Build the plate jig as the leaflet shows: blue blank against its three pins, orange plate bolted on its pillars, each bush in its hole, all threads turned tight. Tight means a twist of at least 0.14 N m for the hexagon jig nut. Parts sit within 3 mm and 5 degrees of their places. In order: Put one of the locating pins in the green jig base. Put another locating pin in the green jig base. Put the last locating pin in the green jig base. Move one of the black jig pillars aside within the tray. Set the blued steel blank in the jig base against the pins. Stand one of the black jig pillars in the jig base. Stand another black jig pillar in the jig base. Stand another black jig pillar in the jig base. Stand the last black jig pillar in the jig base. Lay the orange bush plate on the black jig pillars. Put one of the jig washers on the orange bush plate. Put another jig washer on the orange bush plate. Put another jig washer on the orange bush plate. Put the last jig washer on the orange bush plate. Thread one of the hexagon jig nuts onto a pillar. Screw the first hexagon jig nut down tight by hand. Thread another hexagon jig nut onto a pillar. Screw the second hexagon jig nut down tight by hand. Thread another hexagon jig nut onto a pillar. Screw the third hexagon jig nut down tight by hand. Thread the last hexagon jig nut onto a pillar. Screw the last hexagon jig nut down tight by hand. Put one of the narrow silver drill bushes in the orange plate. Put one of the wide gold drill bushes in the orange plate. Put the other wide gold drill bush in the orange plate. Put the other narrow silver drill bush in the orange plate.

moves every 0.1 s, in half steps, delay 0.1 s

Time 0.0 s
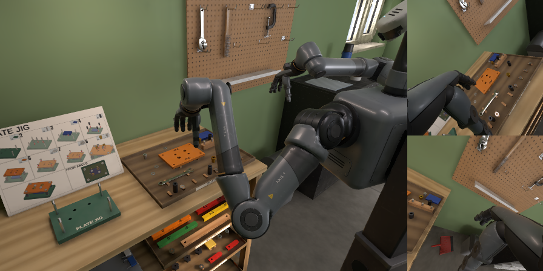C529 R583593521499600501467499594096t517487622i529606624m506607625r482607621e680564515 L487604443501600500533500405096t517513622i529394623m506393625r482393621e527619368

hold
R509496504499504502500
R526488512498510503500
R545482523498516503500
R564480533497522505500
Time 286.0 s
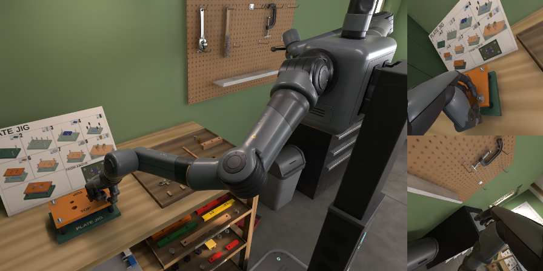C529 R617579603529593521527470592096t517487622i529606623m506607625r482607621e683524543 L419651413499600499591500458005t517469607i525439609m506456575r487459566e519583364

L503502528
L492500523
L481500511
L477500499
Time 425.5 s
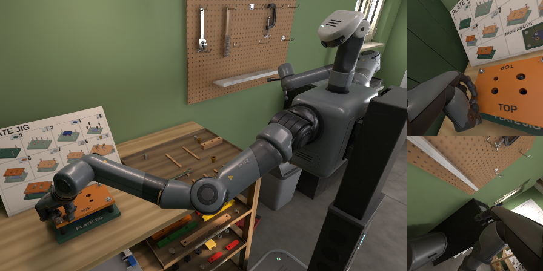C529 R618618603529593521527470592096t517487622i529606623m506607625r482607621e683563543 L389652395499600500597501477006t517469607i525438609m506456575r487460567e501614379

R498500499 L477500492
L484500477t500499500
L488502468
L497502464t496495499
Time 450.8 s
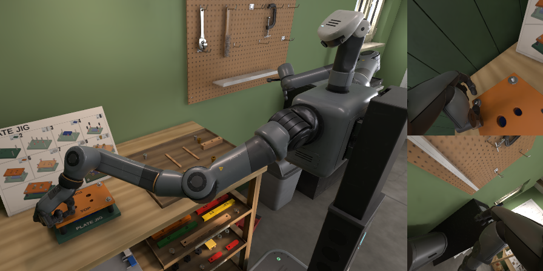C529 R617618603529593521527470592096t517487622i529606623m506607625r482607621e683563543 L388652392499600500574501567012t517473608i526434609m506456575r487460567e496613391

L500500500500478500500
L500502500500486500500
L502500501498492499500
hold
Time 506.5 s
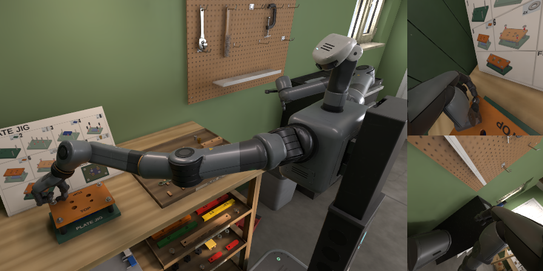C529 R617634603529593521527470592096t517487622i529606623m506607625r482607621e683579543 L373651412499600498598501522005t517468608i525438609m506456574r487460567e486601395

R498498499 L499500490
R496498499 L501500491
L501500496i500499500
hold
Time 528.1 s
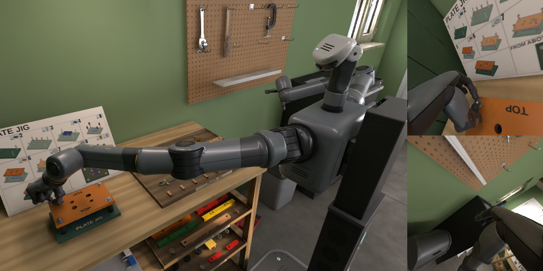C529 R617634603529593521527470592096t517487622i529606623m506607625r482607621e683580544 L371652410494600498597506478003t517469608i525445610m506455564r486457556e487595393

L502500501t500502500i500498500
Lt500503500i500497500
Lt500503500i500496500m500500501
Lt500506500i501491499m500501505r500502504
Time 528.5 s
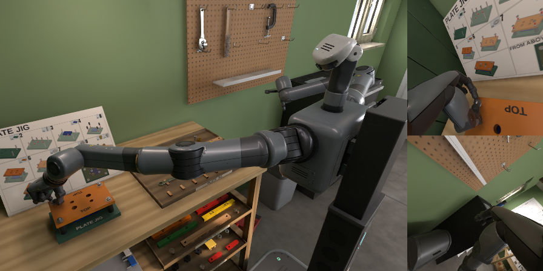C529 R617634603529593521527470592096t517487622i529606623m506607625r482607621e683580544 L372652411493600498597506478006t517471608i525443610m506455564r486457556e487595393

Lt500503500m500500506r500501505
Lt500499500i500495499m500500506r500501505
Li500499500m500500506r500501505
Lr500501505
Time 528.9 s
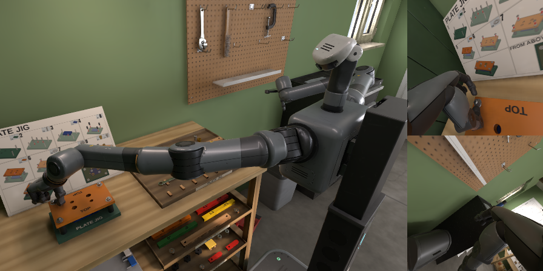C529 R617634603529593521527470592096t517487622i529606623m506607625r482607621e683580544 L372652410493600498597506478013t517474608i526434609m506456570r487458561e487595393

Lm500500503
hold
hold
L505500511t500496500i500504500
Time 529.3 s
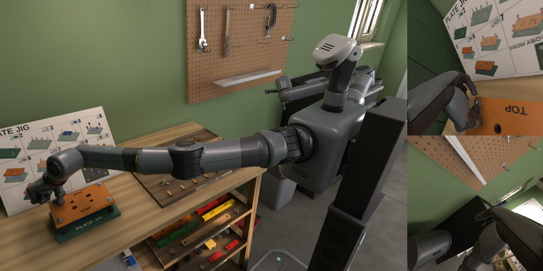C529 R617634603529593521527470592096t517487622i529606623m506607625r482607621e683580544 L372652410493600498597506478011t517473608i526435609m506456574r487459566e487595393

L508500517t501497499i500504498
L497498512498500499500t500499500i500502500
L487500501t500500499i500502499
L486500488501500498500t500495498i499506498m500500498r500500498
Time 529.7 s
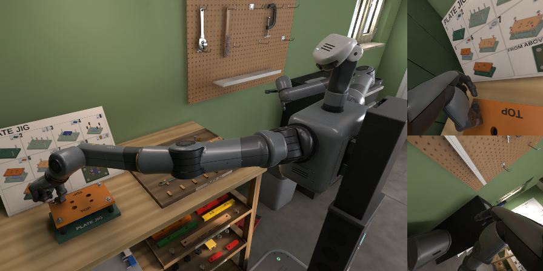C529 R617634603529593521527470592096t517487622i529606623m506607625r482607621e683580544 L372651412494600498597506478008t518472608i525438609m506456574r487459566e487594393

L491502474t501488495i499510495m500500497r500500497
L495502468t500488495i500507497m500500497r500500497
L505502467499500502500t496496499i500495503m500500502r500500502
R493496496 L513502477t496496499
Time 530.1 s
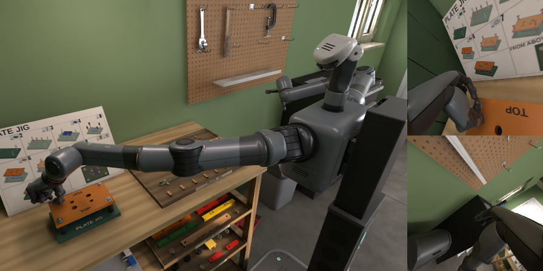C529 R618634604529593521527471592096t517487622i529606623m506607625r482607621e683580543 L371651409494600498597505478002t519469607i525447605m506456572r487459563e486596397

L522502500t498501501
L520500521t500501501i500497502
R505502503 L514502533i500498501
L501506542
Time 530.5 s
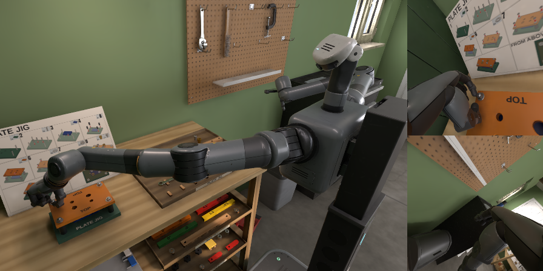C529 R616634603529593522527470592096t517487622i529606623m506607625r482607621e682580544 L374651407493600498598506479006t517468607i525436610m506456575r487459566e489592388

R503502502 L489506548i500502499
R506506506 L482504545i500501500
R506506509 L480502523498504499500
R501502503 L484500484
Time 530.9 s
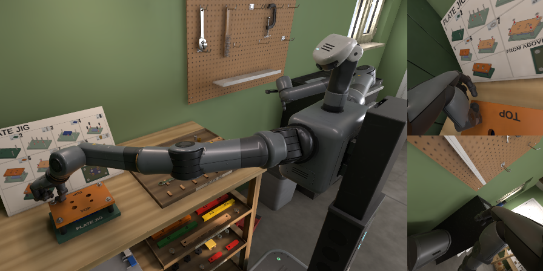C529 R618634603529593521527470592096t517487622i529606623m506607625r482607621e683579543 L371652415494600498597505478006t517469608i525438609m506456575r487459566e487595393

R493496496 L493502457500500500500
R490494493 L503500452502498501500
R492498497 L512500453t496501500
R494498498 L518500462497498501500t495503501
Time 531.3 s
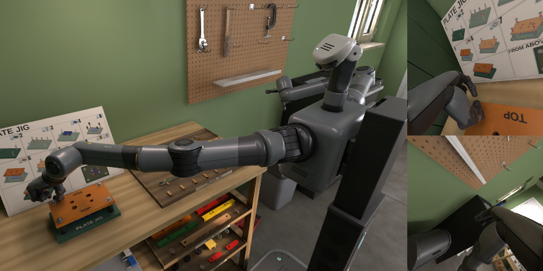C529 R618634604529593521528471592096t517487622i529606623m506607625r482607621e683580543 L371652413494600499597506477002t524465606i525438609m506456575r487459566e485597398

R496494495500498500500 L524500471t492505502
R497494491 L520500484t491506503
L513502513t493504501i500502499
R504500501500502500500 L499504533t499500500i500507497
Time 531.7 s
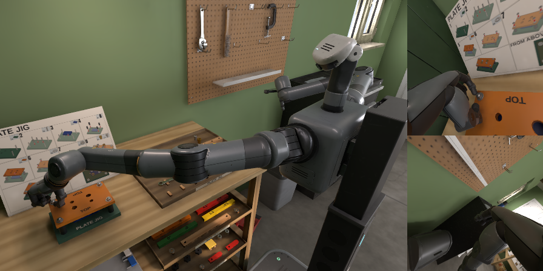C529 R615634603529593522526471592096t517487622i529606623m506607625r482607621e682580544 L374652407494600498598506479009t517470608i526433611m506456575r487459566e489593387

R513504506500502500500 L492502545t501499499i499508496
R516504506500502500500 L483500537i500508497
R512500501 L479498510500502500500i500503499
R502498497 L484500484i500499501
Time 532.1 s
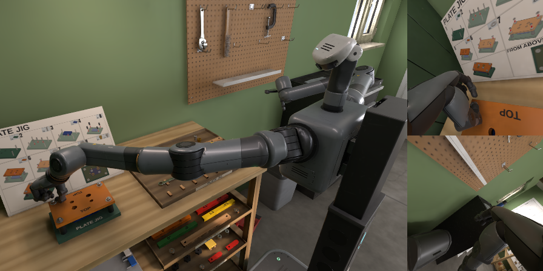C529 R618634604529593521527471592096t517487622i529606623m506607625r482607621e683579544 L372651414494600498598505479006t517470608i525441608m506456575r487459566e487595393

R495498497 L489502469t500497499i500498501
L497502462t498495499i500498501
R491498499e498502503 L507502461t496493497e512482460
R491498496 L516502477
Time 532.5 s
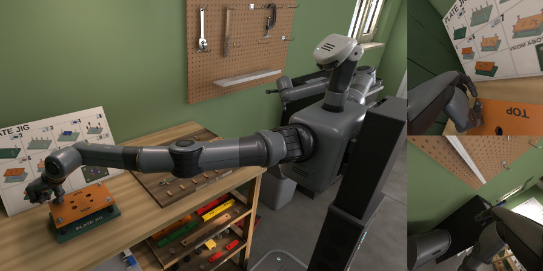C529 R618634604529593521528471592096t517487622i529606623m506607625r482607621e683579543 L371651409494600498597505478007t518471608i525439609m506456575r487459566e486597397

L524502499500500500500t500499499
L522498522t501501501
R505500503 L512500532
L498502525i499506497
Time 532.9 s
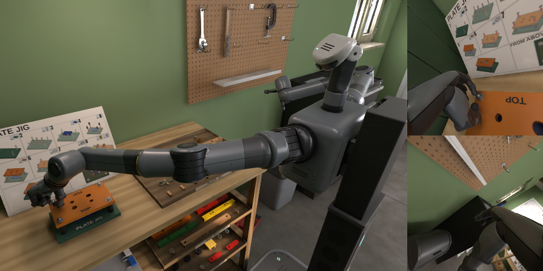C529 R616634603529593521527470592096t517487622i529606623m506607625r482607621e682580544 L374651408494600498598506479007t517468607i526433611m506456575r487459566e489592388

R503502502 L487502508
L488498497
R498498499 L496500495i500500501
Li500499501
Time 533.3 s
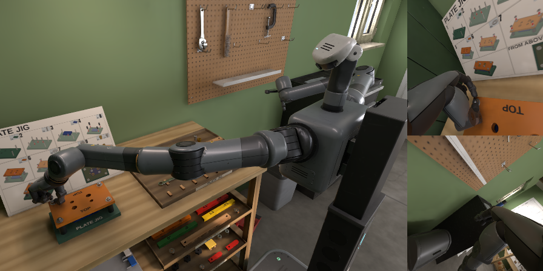C529 R617634603530593521527471592096t517487622i529606623m506607625r482607621e683579544 L372652411494600498597505478004t517468608i525440608m506456575r487459566e487594392

hold
hold
hold
L497498501503486499500t500505500i501495500
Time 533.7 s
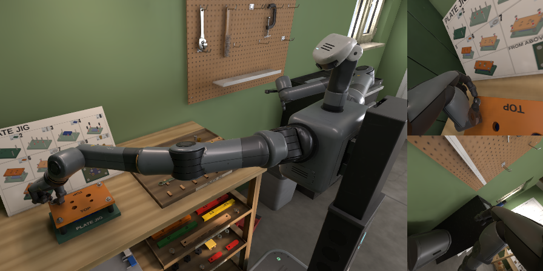C529 R617634603529593521527471592096t517487622i529606623m506607625r482607621e683580544 L373652411494600498597505478005t517468608i525439609m506456575r487459566e487594392

L496494499504472501500
L498494499502468501500
L501498498500468500500
L500500500500466500500
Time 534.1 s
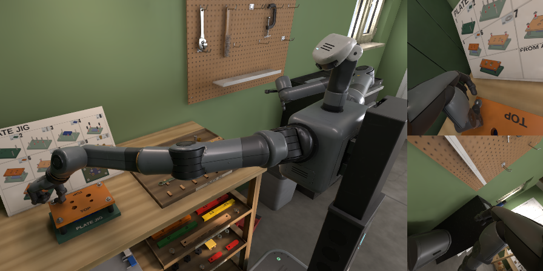C529 R617634603529593521527471592096t517487622i529606623m506607625r482607621e683580544 L372651410494600499600506497012t517473608i526434609m506456575r487459566e487593391

L500502500500466500500
L502500501500468500500
L503500499500468500500
L503500499499466502500
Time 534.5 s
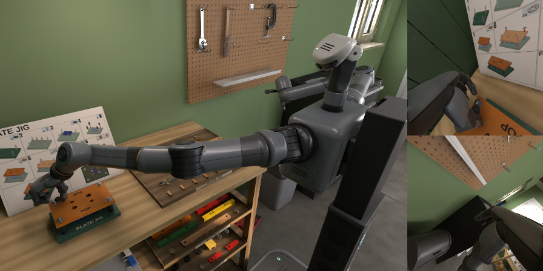C529 R617634603529593521527471592096t517487622i529606623m506607625r482607621e683580544 L372651410495600498598506521012t517473608i526434609m506456575r487459566e487594392

L501500498499468502500
L500500500500474500500
L500502500500480500500
L500502500500486500500
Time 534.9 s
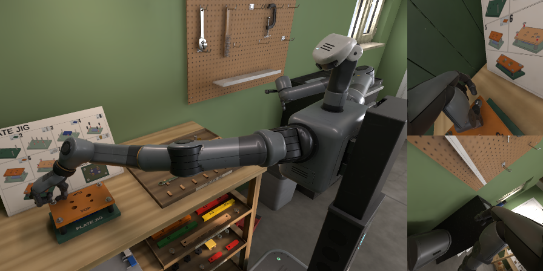C529 R617634603529593521527471592096t517487622i529606623m506607625r482607621e683580544 L372651410494600497591506541012t517473608i526434609m506456575r487459566e486595396

L502500501500492500500
hold
L501500498
hold
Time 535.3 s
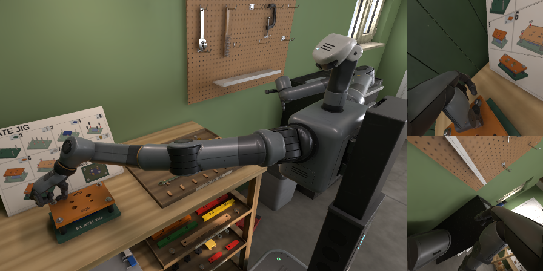C529 R617634603529593521527471592096t517487622i529606623m506607625r482607621e683580544 L373651410494600496588507546012t517473608i526434609m506456575r487459566e485596398

hold
hold
L499502502t500498499i500502499
L501502503500502500500t500496498i499504498m500500497r500500498
L501502503t500499499i500501499m500501500r500501500
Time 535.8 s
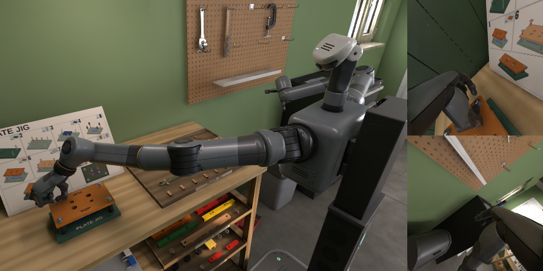C529 R617634603529593521527471592096t517487622i529606623m506607625r482607621e683580544 L372651410494600496589507546011t517472607i526435609m506456574r487459566e485596398

L501502498500502500500t500498499i500502499m500501499r500500499
Lt500500501i500501501m500500502r500500501
L500500500t500497501i500503501r500500501
Li500504501
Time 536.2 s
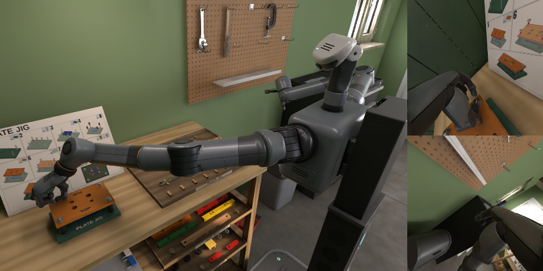C529 R617634603529593521527471592096t517487622i529606623m506607625r482607621e683580544 L373652410494600497589507545007t517470607i525437608m506456574r487460566e485596398

Lt500497500i500504500
Lt500497500i500505500
Li500505500
Lt500502500i500505500
